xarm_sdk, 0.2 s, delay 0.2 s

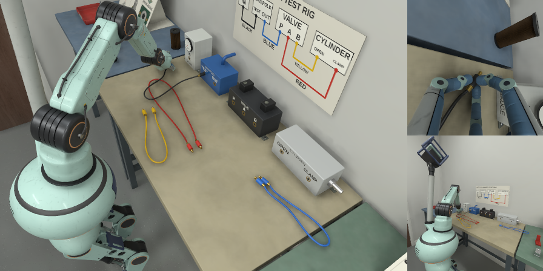R 493 538 16, 48 59 -65, 88 -31 37, 11, tips 0 -14 144, 9 5 143, -12 10 145. Base. Camera 62 -747 924, 31 61 -73, 90 -43 2
arm.set_servo_cartesian([493.3, 537.8, 16.5, 150.0, -41.7, 91.8])
arm.set_gripper_position(66)
arm.move_thumb(0.0, -14.2, 144.0)
arm.move_index(9.3, 5.4, 142.5)
arm.move_middle(-12.0, 10.1, 144.8)
base.move(0.0, 0.0, 0.0)

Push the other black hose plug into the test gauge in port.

arm.set_servo_cartesian([493.9, 536.8, 17.1, 149.0, -42.4, 92.4])
arm.set_gripper_position(0)
arm.move_thumb(0.0, -11.4, 143.3)
arm.move_index(6.6, 4.0, 141.1)
arm.move_middle(-6.1, 1.1, 140.8)
base.move(0.3, 0.1, 0.0)
